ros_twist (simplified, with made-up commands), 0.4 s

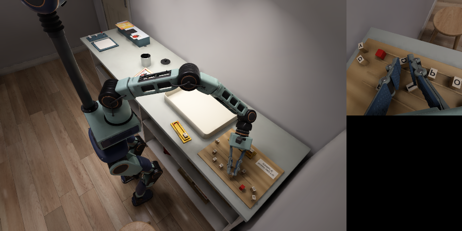R 384 -523 859, -53 -45 -72, -65 76 0, 19. Base. Camera -96 -673 1714, 38 54 -75, 83 -55 3

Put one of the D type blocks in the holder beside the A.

twist: {linear: {x: -0.021, y: 0.144, z: 0.106}, angular: {x: 0.04, y: 0.06, z: 0.27}}
gripper: {position: 0.011}
cmd_vel: {linear: {x: 0.000, y: 0.000}, angular: {z: 0.000}}
